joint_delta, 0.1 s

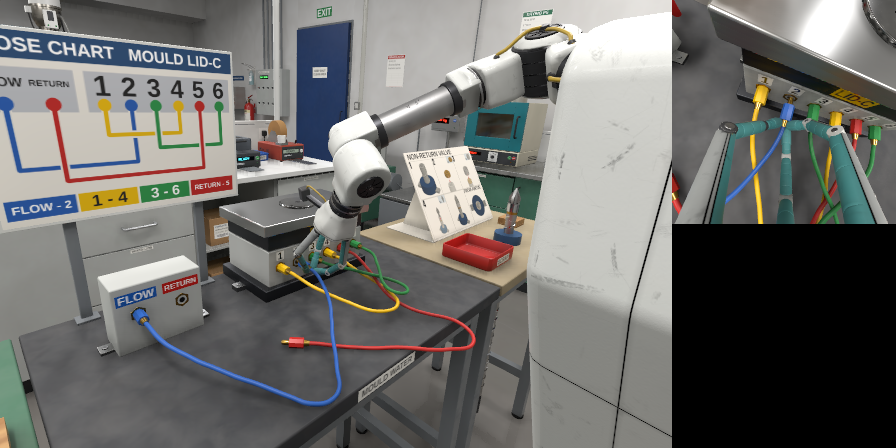R joints 111 36 -124 106 -118 55 -5, 631 -134 72, 56 -2 -83, -5 -100 -1, 7, tips 0 -9 200, 4 8 200, -7 8 200. Torso joints 368. Base. Camera -15 268 429, 77 -55 -32, -57 -82 4

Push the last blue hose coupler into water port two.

R498496502489504497492493t500516494i501486498m501495499 B500500500
